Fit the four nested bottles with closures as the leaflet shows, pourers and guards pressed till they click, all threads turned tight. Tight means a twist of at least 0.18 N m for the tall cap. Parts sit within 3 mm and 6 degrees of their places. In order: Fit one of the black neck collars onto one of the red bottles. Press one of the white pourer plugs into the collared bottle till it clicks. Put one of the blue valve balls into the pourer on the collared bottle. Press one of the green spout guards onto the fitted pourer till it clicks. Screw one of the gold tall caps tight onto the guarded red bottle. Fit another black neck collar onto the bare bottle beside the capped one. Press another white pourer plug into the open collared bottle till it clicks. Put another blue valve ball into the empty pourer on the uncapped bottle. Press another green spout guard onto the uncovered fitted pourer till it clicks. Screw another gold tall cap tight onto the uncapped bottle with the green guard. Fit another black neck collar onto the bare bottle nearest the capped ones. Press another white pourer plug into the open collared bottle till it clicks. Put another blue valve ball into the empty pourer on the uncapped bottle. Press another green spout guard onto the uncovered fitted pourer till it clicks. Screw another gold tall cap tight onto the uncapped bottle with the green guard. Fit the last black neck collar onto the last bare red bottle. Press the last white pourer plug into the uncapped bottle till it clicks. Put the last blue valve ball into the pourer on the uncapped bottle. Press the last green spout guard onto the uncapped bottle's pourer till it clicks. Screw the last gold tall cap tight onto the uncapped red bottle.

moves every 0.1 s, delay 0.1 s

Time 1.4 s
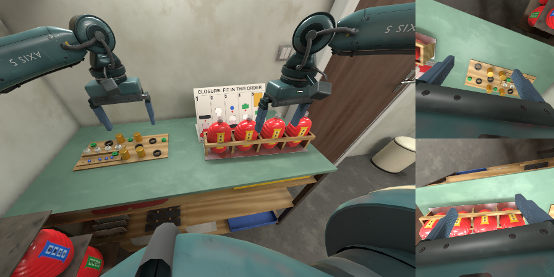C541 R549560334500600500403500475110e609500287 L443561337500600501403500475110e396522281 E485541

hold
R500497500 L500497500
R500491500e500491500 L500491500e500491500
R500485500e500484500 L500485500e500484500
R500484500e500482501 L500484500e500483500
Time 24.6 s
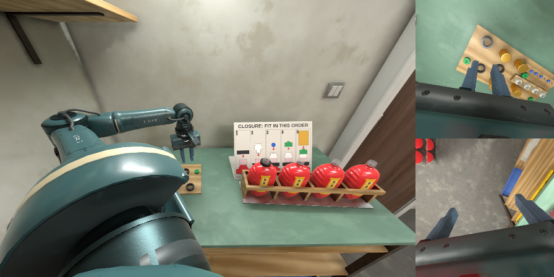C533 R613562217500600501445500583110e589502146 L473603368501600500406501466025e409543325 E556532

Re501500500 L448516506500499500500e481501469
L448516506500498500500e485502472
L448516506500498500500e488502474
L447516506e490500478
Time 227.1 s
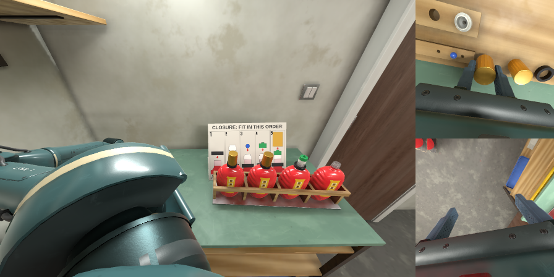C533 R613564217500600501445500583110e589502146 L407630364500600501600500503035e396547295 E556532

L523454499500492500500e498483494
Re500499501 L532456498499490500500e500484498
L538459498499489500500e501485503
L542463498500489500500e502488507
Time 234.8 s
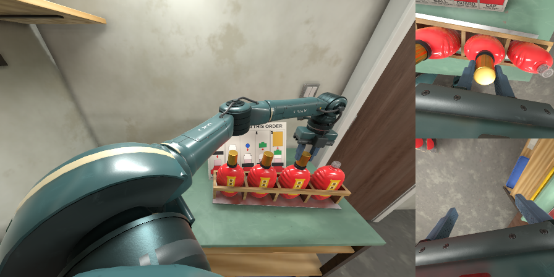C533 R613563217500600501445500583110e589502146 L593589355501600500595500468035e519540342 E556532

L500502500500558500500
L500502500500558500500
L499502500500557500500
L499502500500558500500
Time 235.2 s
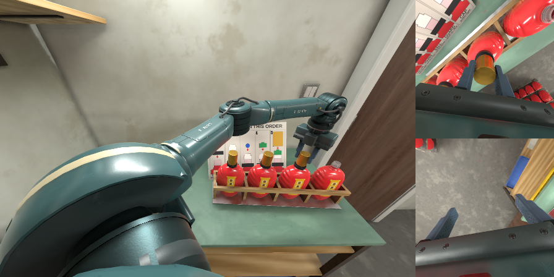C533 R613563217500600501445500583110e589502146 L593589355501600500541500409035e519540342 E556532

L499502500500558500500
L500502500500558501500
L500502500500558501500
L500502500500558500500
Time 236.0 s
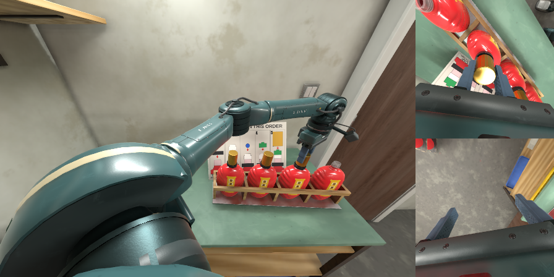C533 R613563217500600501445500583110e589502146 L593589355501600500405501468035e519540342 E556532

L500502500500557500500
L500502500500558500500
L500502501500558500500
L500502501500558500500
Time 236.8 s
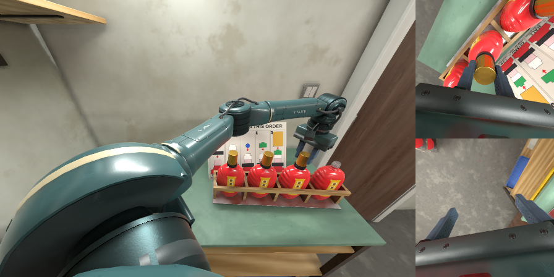C533 R613563217500600501445500583110e589502146 L593589355500600500463500593035e519540342 E556532

L500502500500480500500
L500502501500456500500
L500500501500445500500
L500499500500443500500
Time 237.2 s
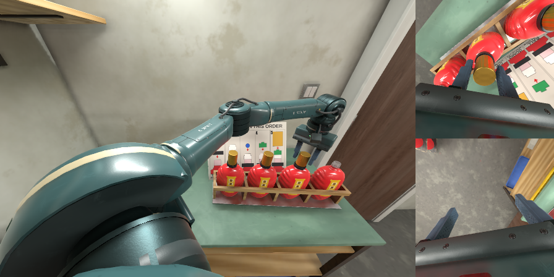C533 R613563217500600501445500583110e589502146 L593590355500600500423500564045e519541342 E556532

L501499499500443500500
L501500500500443500500
L500500500500443500500
L499500500500443500500
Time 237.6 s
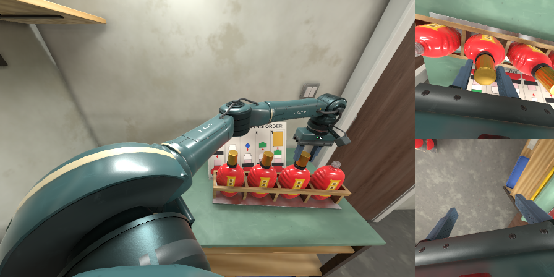C533 R613563217500600501445500583110e589502146 L593590355500600500401500486045e519541342 E556532

L500500500500443500500e500496500
L500500500500443500500
L500500500500443500500
L500500500500443500500
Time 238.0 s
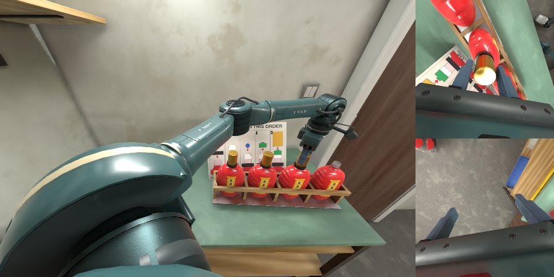C533 R613563217500600501445500583110e589502146 L593590355500600500435500424045e519540342 E556532

L500500500500443500500
L500500500500443500500
L500500500500443500500
L500500500500443500500
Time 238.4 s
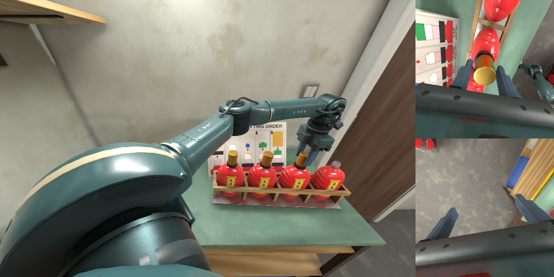C533 R613563217500600501445500583110e589502146 L593590355501600500522500402045e519540342 E556532

L500500500500443500500
L500500500500443500500
L500500500500443500500
L500500500500443500500
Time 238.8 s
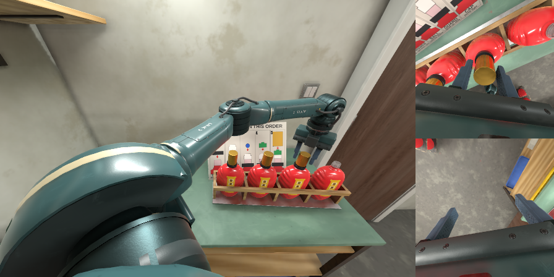C533 R613563217500600501445500583110e589502146 L593590355501600500586499450045e519540342 E556532

L500501500500443500500
L500501500500443500500
L500500500500442501500
L500500500500442500500
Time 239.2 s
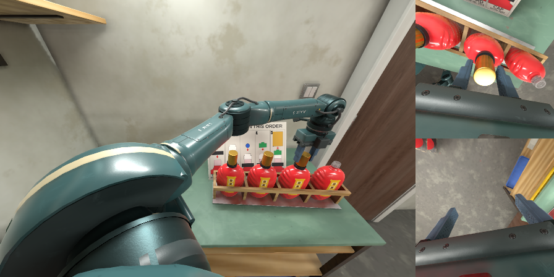C533 R613563217500600501445500583110e589502146 L593590355500600500595500530045e519540342 E556532

L500500500500443500500
L499500500500444500500
L500500500500444500500
L500500500500447500500
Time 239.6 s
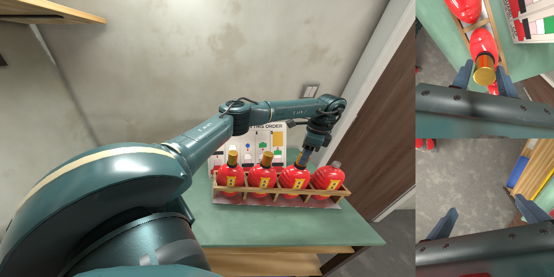C533 R613563217500600501445500583110e589502146 L593590355500600501543499590045e519540342 E556532

L500500500500465500500
hold
hold
L500500500500500500486
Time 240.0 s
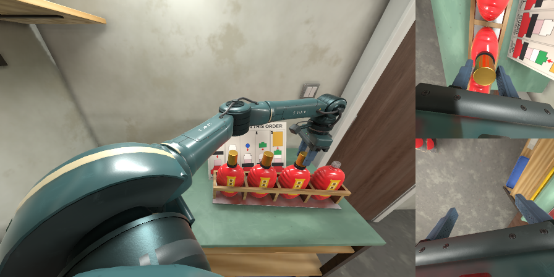C533 R613563217500600501445500583110e589502146 L593590355500600501513499599045e519540342 E556532

hold
hold
hold
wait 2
L500500500500523500500
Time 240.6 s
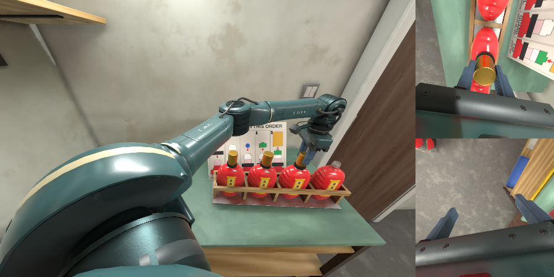C533 R613563217500600501445500583110e589502146 L593590355500600501513499599035e519540342 E556532

L500500500500546500500
L500501500500557500500
L500501500500557500500
L500501500500557500500
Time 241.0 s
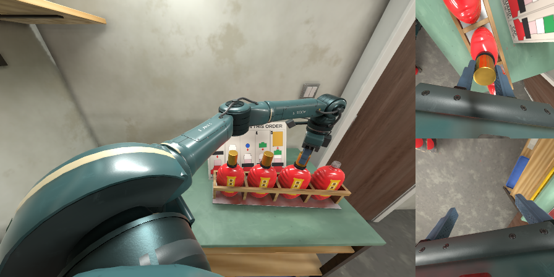C533 R613563217500600501445500583110e589502146 L593590355501600501569499572035e519540342 E556532

L500501500500557501500
L500501500500558501500
L500501500500558500500
L500501500500557500500
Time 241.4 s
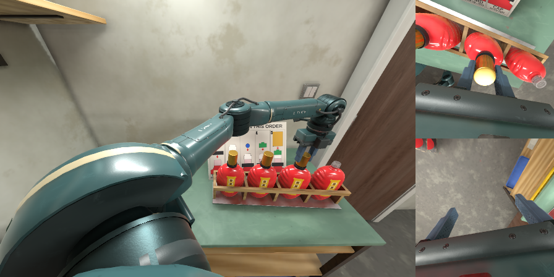C533 R613563217500600501445500583110e589502146 L593590355501600500599499487035e519540342 E556532

L500501500500557500500
L500501500500557501500
L500501500500558500500
L500501500500557500500
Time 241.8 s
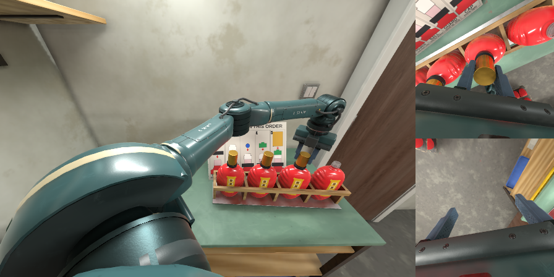C533 R613563217500600501445500583110e589502146 L593590355501600500558500419035e519540342 E556532

L500501500500557500500
L500501500500557500500
L500501500500558500500
L500501500500557500500
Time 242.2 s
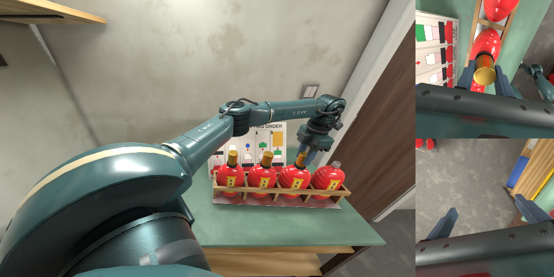C533 R613563217500600501445500583110e589502146 L593590355500600500479500402035e519540342 E556532

L500501500500557500500
L500501500500557500500
L500501500500558500500
L500501500500558500500
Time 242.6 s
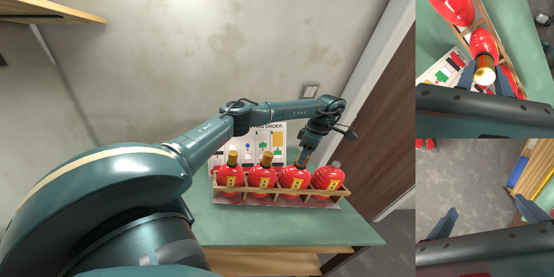C533 R613563217500600501445500583110e589502146 L593590355500600500414500449035e519541342 E556532

L500501500500557500500
L500501500500557500500
L500501500500557500500
L500501500500558500500
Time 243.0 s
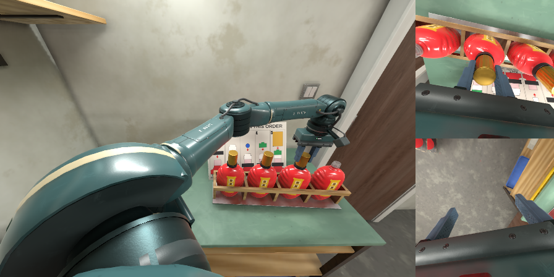C533 R613563217500600501445500583110e589502146 L593590355500600500404500529035e519541342 E556532

L500501500500558500500
L500501500500557500500
L500501500500553500500
L500501500500534500500
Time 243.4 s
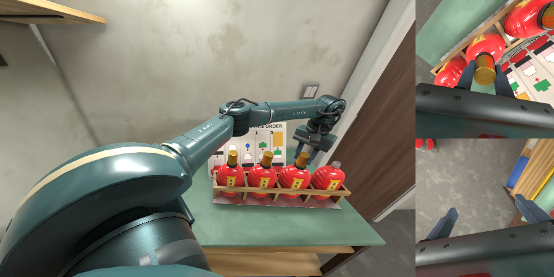C533 R613563217500600501445500583110e589502146 L593590355500600501455500589035e519541342 E556532

L500500500500510500510
L500500500500481500500
L500500500500459500500
L500500500500449500500
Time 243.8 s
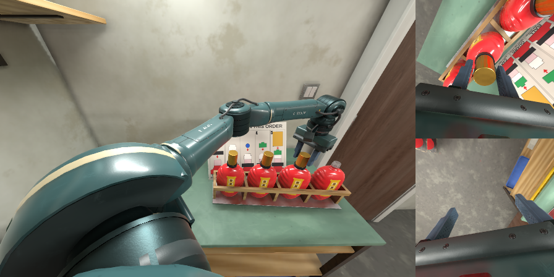C533 R613563217500600501445500583110e589502146 L593591355500600500440500580045e519541342 E556532

L500500500500447500500
L500500500500447500500
L500500500500447499500
L500500500500447499500
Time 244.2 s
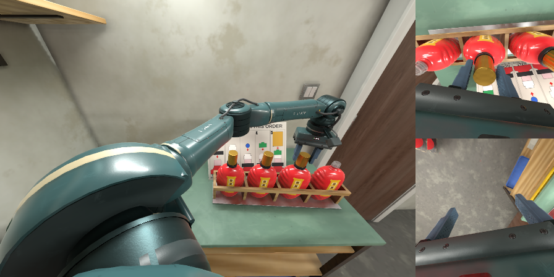C533 R613563217500600501445500583110e589502146 L593591355500600500401500516045e519541342 E556532

L500500500500447500500
L500499500500447500500
L500500499500447500500
L500500500500447500500
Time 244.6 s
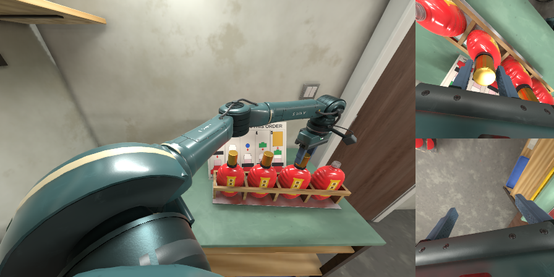C533 R613563217500600501445500583110e589502146 L593590355500600500418501443045e519541342 E556532

L500500500500447500500e500497500
L500500500500447500500
L500500500500447500500
L500501500500447500500
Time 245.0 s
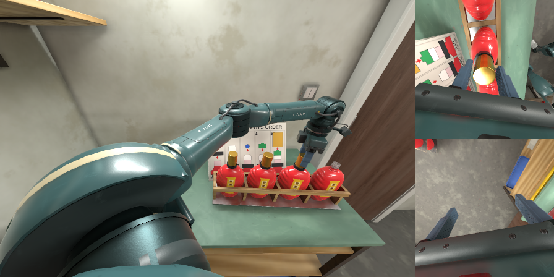C533 R614564217500600500445500583110e589502146 L593592355500600500480500402045e519541342 E556532

L501500500500450500500
L500500500500468500500
hold
hold
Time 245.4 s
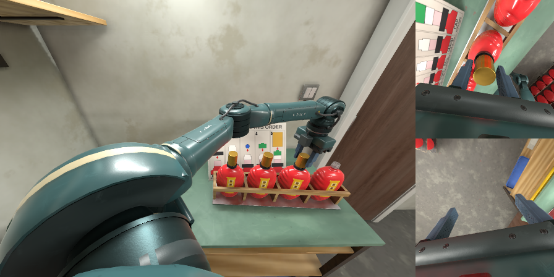C533 R613564217500600501445500583110e589502146 L593592355500600500528500404045e519542342 E556532

L500500500500500500486
hold
hold
hold
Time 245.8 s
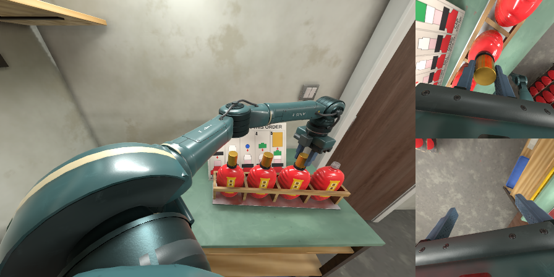C533 R613564217500600501445500583110e589502146 L593592355500600500528500404035e519542342 E556532

hold
L500500500500500500495
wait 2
L500500500500516500500
L500500500500531500500
L500500500500535500500
L500500500500532500500
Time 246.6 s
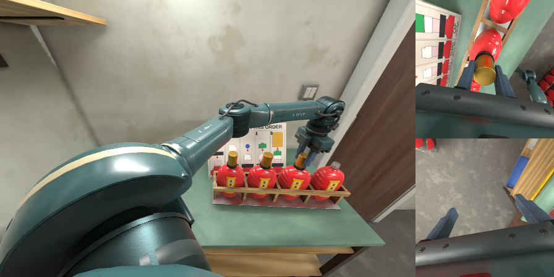C533 R613564217500600501445500583110e589502146 L593592355500600500500500400035e519542342 E556532

L500500500500530500500
L500500500500530500500
L500500500500530500500
L500500500500530500500
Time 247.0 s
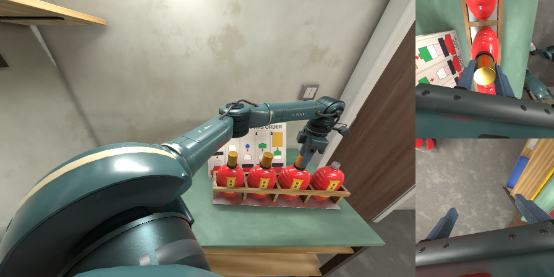C533 R613564217500600501445500583110e589502146 L593592355500600500462500408035e519541342 E556532

L500500500500530500500
L500500500500530500500
L500500500500530500500
L500500500500530500500
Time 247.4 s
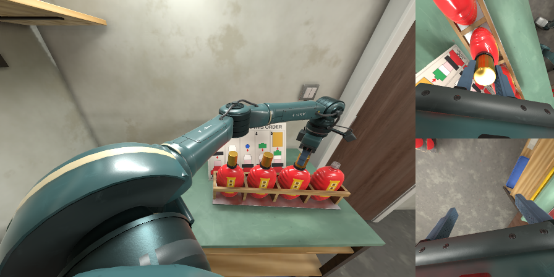C533 R613564217500600501445500583110e589502146 L593592355500600500423500436035e519541342 E556532

L500500500500530500500
L500500500500499500500
hold
hold
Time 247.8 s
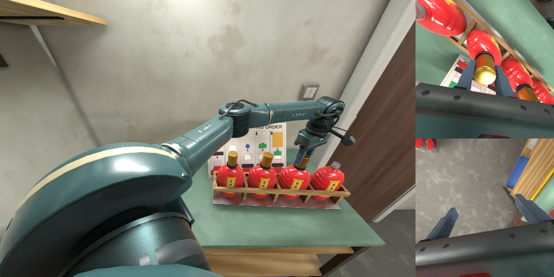C533 R613564217500600501445500583110e589502146 L593592355500600500414500450035e519542342 E556532

hold
hold
L500500500500500500513
hold
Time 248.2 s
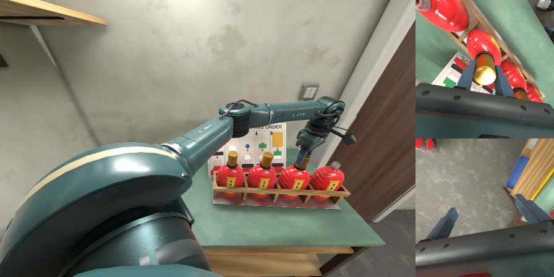C533 R613564217500600501445500583110e589502146 L593592355500600500414500449040e519542342 E556532

hold
L500500500
hold
L500490500
L500477500
